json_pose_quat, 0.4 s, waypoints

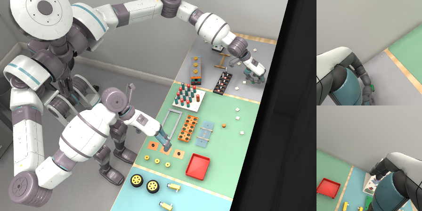R 629 -121 408, 0 0 -100, 100 0 0, 119, tips 21 -14 152, 30 130 154, 6 130 155. L 788 602 50, 0 1 -100, -99 -11 -1, 0, tips 24 -47 133, 28 -68 135, 9 -55 79. Base. Camera 1128 -562 1558, -40 42 -82, 83 54 -14
{"right": {"position": [0.629, -0.121, 0.408], "rotation": [0.001, 0.707, 0.707, 0.001], "gripper": 0.119, "thumb": [0.021, -0.014, 0.152], "index": [0.030, 0.130, 0.154], "middle": [0.006, 0.130, 0.155]}, "left": {"position": [0.788, 0.602, 0.050], "rotation": [0.005, -0.746, 0.666, 0.002], "gripper": 0.000, "thumb": [0.024, -0.047, 0.133], "index": [0.028, -0.068, 0.135], "middle": [0.009, -0.055, 0.079]}, "base": [0.000, 0.000, 0.000]}

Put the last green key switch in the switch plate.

{"right": {"position": [0.628, -0.121, 0.408], "rotation": [0.002, 0.707, 0.707, 0.001]}, "left": {"position": [0.703, 0.648, 0.078], "rotation": [-0.001, -0.749, 0.663, 0.000], "thumb": [0.025, -0.051, 0.131], "index": [0.028, -0.065, 0.133], "middle": [0.009, -0.056, 0.080]}}
